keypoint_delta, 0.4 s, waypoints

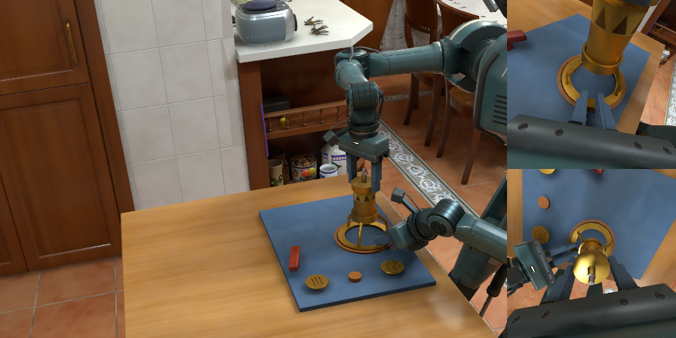R 188 724 1343, 0 100 0, -64 0 77, 58. L 223 851 1298, -50 59 63, 78 0 62, 14. Base. Camera 1705, -4 45 89, 100 9 0

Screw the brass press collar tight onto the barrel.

R500500500492500508508500492 L500507500499503496506504501
